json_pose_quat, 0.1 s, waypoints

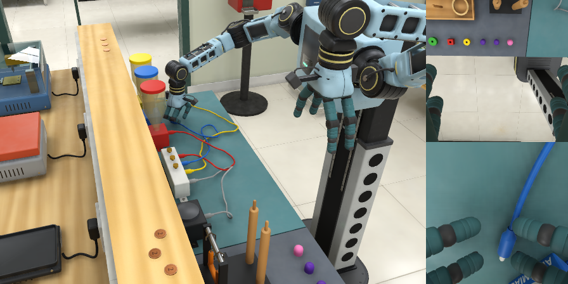R 465 -388 810, 2 0 -100, 73 68 2, 24, tips 19 -20 109, 19 20 109, -19 20 109, -19 -20 109. L 360 414 1257, 0 0 -100, 0 -100 0, 112, tips 19 66 131, 19 -66 131, -19 -66 131, -19 66 131. Base. Camera 780 987 1690, -26 -78 -57, -95 32 1
{"right": {"position": [0.465, -0.388, 0.810], "rotation": [0.009, 0.400, 0.917, 0.006], "gripper": 0.024, "thumb": [0.019, -0.020, 0.109], "index": [0.019, 0.020, 0.109], "middle": [-0.019, 0.020, 0.109], "ring": [-0.019, -0.020, 0.109]}, "left": {"position": [0.360, 0.414, 1.257], "rotation": [0.001, 1.000, 0.000, -0.001], "gripper": 0.112, "thumb": [0.019, 0.066, 0.131], "index": [0.019, -0.066, 0.131], "middle": [-0.019, -0.066, 0.131], "ring": [-0.019, 0.066, 0.131]}, "base": [0.000, 0.000, 0.000]}

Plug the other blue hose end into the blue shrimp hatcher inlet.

{"right": {"position": [0.466, -0.387, 0.790], "rotation": [0.006, 0.423, 0.906, 0.007]}}
